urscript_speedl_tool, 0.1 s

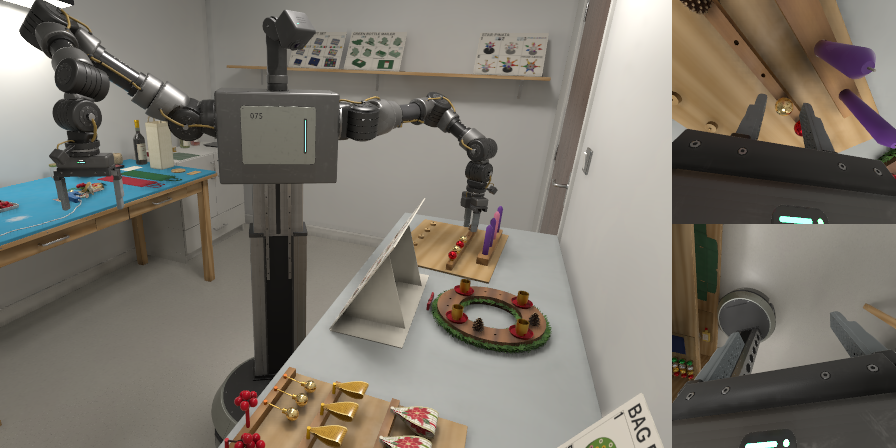R -573 331 974, 0 100 0, -99 0 -16, 110. L 518 544 1482, 0 100 0, 22 0 -98, 43. Base. Camera 645, 1 35 94, 100 -3 0

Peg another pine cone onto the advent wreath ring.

speedl(in_tool([0.000, 0.000, 0.000, 0.00, 0.00, 0.00]), a=5) # right
rq_move(0) # right
speedl(in_tool([0.141, -0.187, 0.000, -0.04, -0.05, -0.10]), a=5) # left
rq_move(156) # left
set_base([0.000, 0.000, 0.00])
